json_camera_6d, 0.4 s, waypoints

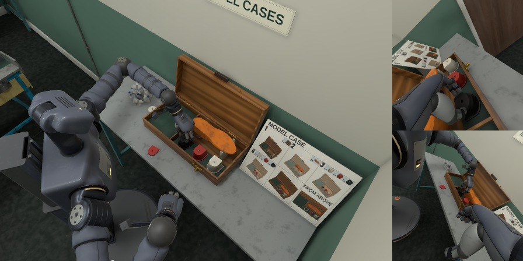R -98 285 845, -1 58 81, 4 -81 58, 76, tips 15 1 125, 21 92 126, 4 93 126, -12 93 122, -27 92 108. L -60 30 1234, -1 59 81, -73 -56 40, 35, tips 15 -22 124, 24 -72 126, 6 -71 125, -10 -40 66, -21 -39 60. Base. Camera 1122, 0 -59 -81
{"right": {"position": [-0.098, 0.285, 0.845], "rotation": [-0.999, -0.040, 0.020, 0.044, -0.810, 0.585], "gripper": 0.076, "thumb": [0.015, 0.001, 0.125], "index": [0.021, 0.092, 0.126], "middle": [0.004, 0.093, 0.126], "ring": [-0.012, 0.093, 0.122], "little": [-0.027, 0.092, 0.108]}, "left": {"position": [-0.060, 0.030, 1.234], "rotation": [-0.683, 0.589, -0.432, -0.730, -0.555, 0.398], "gripper": 0.035, "thumb": [0.015, -0.022, 0.124], "index": [0.024, -0.072, 0.126], "middle": [0.006, -0.071, 0.125], "ring": [-0.010, -0.040, 0.066], "little": [-0.021, -0.039, 0.060]}, "base": [0.000, 0.000, 0.000]}

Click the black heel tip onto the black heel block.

{"right": {"position": [-0.098, 0.285, 0.845], "rotation": [-0.999, -0.040, 0.020, 0.044, -0.810, 0.585], "gripper": 0.076, "thumb": [0.015, 0.001, 0.125], "index": [0.021, 0.092, 0.126], "middle": [0.004, 0.092, 0.126], "ring": [-0.012, 0.093, 0.122], "little": [-0.027, 0.094, 0.108]}, "left": {"position": [-0.060, 0.030, 1.234], "rotation": [-0.684, 0.589, -0.432, -0.730, -0.556, 0.398], "gripper": 0.020, "thumb": [0.015, -0.030, 0.124], "index": [0.024, -0.064, 0.126], "middle": [0.006, -0.065, 0.125], "ring": [-0.010, -0.040, 0.066], "little": [-0.021, -0.039, 0.060]}, "base": [0.000, 0.000, 0.000]}
